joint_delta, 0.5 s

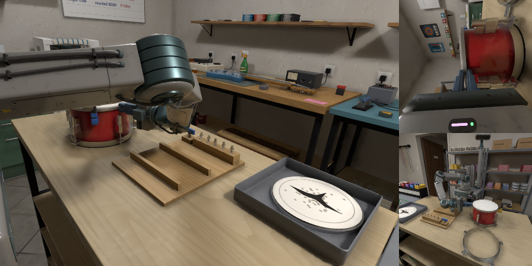R joints 25 80 55 87 32 65 142, 522 295 133, -42 91 0, 1 0 -100, 7. Torso joints 571. Base. Camera 198 -491 381, 60 70 -37, 77 -63 6

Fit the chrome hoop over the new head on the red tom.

R505503504484481517504515 B500500500
